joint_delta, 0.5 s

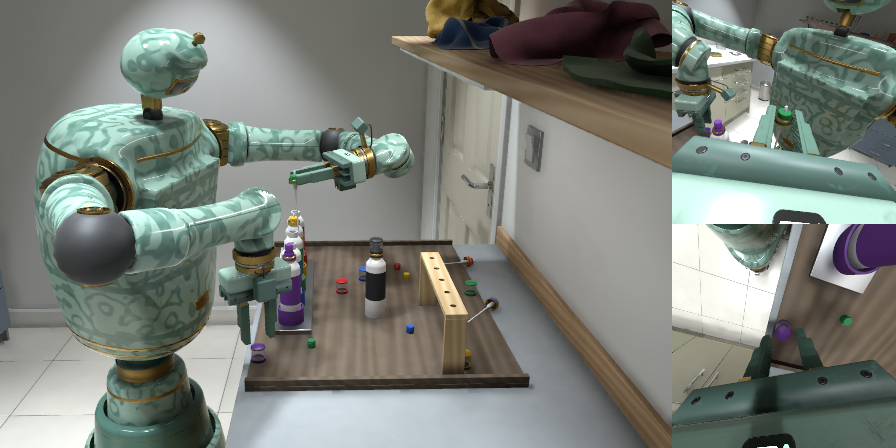R joints 109 56 -104 134 -119 98 -88, 361 -212 61, -1 0 -100, 71 71 0, 34. L joints 92 35 -79 93 -46 106 -116, 357 53 265, -80 -59 -12, -59 81 0, 24. Torso joints 302. Base. Camera 715 -1080 570, -23 92 -32, 97 24 0

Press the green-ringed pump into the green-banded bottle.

L494486503495504514489476 B500500500
